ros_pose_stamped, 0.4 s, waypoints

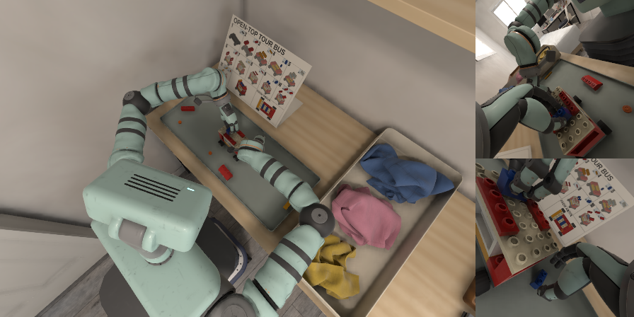R 534 110 52, 0 0 -100, 94 34 0, 44, tips 13 11 105, 20 68 105, 5 68 105. L 496 227 125, -7 -2 -100, 6 100 -2, 11, tips 13 -28 104, 20 -52 105, 5 -51 105. Base. Camera 227 -146 897, 24 31 -92, 72 -69 -4
right_pose: {position: {x: 0.5337, y: 0.1104, z: 0.0523}, orientation: {x: -0.576, y: -0.817, z: 0.001, w: 0.002}}
right_gripper: {position: 0.0443}
right_thumb: {thumb_x: 0.0125, thumb_y: 0.0108, thumb_z: 0.1046}
right_index: {index_x: 0.0196, index_y: 0.0676, index_z: 0.1055}
right_middle: {middle_x: 0.0055, middle_y: 0.0677, middle_z: 0.1052}
left_pose: {position: {x: 0.4963, y: 0.2274, z: 0.1246}, orientation: {x: -0.032, y: -0.999, z: 0.011, w: 0.034}}
left_gripper: {position: 0.0107}
left_thumb: {thumb_x: 0.0130, thumb_y: -0.0283, thumb_z: 0.1043}
left_index: {index_x: 0.0198, index_y: -0.0519, index_z: 0.1049}
left_middle: {middle_x: 0.0053, middle_y: -0.0513, middle_z: 0.1053}
base: {forward: 0.0000, left: 0.0000, turn_left: 0.000}

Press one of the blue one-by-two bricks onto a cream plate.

right_pose: {position: {x: 0.5334, y: 0.1105, z: 0.0524}, orientation: {x: -0.576, y: -0.817, z: 0.001, w: 0.001}}
right_gripper: {position: 0.0420}
right_thumb: {thumb_x: 0.0126, thumb_y: 0.0121, thumb_z: 0.1046}
right_index: {index_x: 0.0206, index_y: 0.0670, index_z: 0.1054}
right_middle: {middle_x: 0.0055, middle_y: 0.0665, middle_z: 0.1052}
left_pose: {position: {x: 0.4949, y: 0.2269, z: 0.1213}, orientation: {x: -0.033, y: -0.999, z: 0.012, w: 0.004}}
left_gripper: {position: 0.0000}
left_thumb: {thumb_x: 0.0133, thumb_y: -0.0422, thumb_z: 0.0993}
left_index: {index_x: 0.0189, index_y: -0.0455, index_z: 0.1030}
left_middle: {middle_x: 0.0046, middle_y: -0.0437, middle_z: 0.1022}
